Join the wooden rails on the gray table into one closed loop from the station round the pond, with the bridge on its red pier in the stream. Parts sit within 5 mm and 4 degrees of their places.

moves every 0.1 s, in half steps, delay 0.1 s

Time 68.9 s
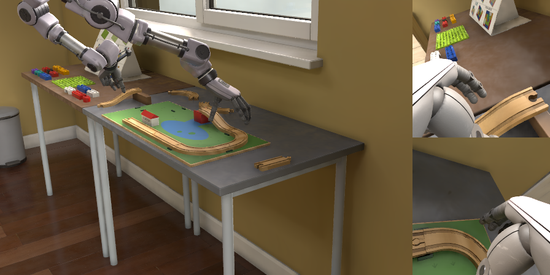C520 R511632657500600500598500480096t515488623i526605624m505606625r484606622l460602603e423540631 L402637793528594519554501416057t515489624i524417626m505417625r489460566l473463559e333552766

hold
hold
hold
L500498500
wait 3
L500514500
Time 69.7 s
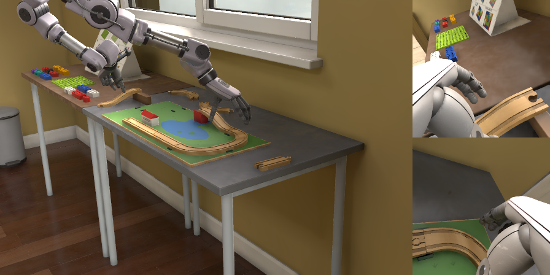C520 R511632657500600500598500480096t515488623i526605624m505606625r484606622l460602603e423540631 L402637793528594519554501416057t515489624i524417626m505417625r489460566l473463559e333552766

L500528500t500498500i500502500m500502500
L501536497t500494500i500505500m500505500
L501534497499498498500t500491500i499508500m500508500
L500528500t500489500i499510500m500510500
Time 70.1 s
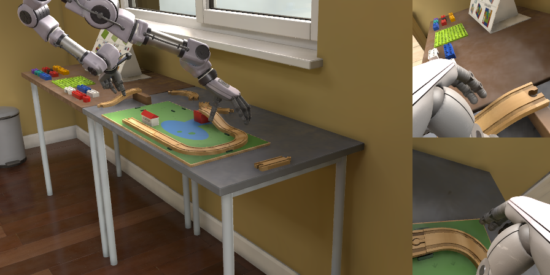C520 R511632657500600500598500480096t515488623i526605624m505606625r484606622l460602603e423540631 L402641793528594519554501416053t515487624i524419626m505419625r489460566l473463559e334554763

L500518500t500497500i500504500m500504500
L498510501t500496500i500503500m500502500r500500499
Lt501491498i500504499m500503499r500500497l500500498
Lt501485497i499507498m500507498
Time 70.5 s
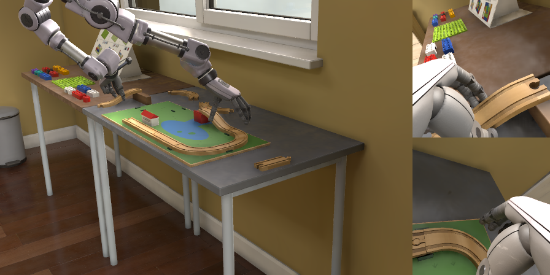C520 R511632657500600500598500480096t515488623i526605624m505606625r484606622l460602603e423540631 L402646792529594519555500416038t515480624i523427626m505426625r489460565l473463559e335557761

Lr500500497l500500497
Lt501486497i499509498m500508498r500500497
Ll500500498
L500496500r500500497l500500498
